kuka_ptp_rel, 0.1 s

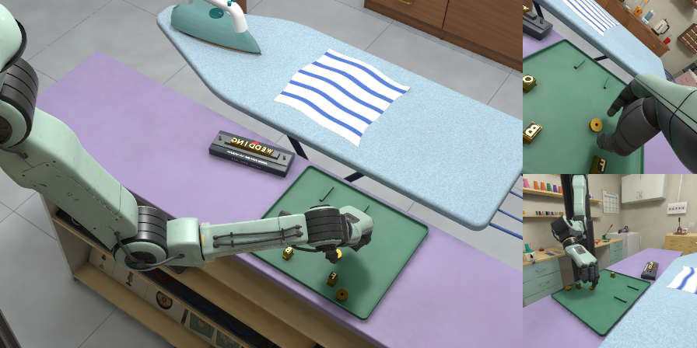R joints 25 19 77 28 -71 -50, 648 -146 49, 0 0 -100, 92 38 0, 22, tips 19 27 148, 20 85 150, 8 52 90, -13 49 80. Torso joints 762. Camera 43 -875 1408, 31 57 -76, 87 -49 -1

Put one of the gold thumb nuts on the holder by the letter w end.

PTP_REL {A1 -0.20, A2 -0.28, A3 -0.46, A4 0.05, A5 0.75, A6 -0.18}
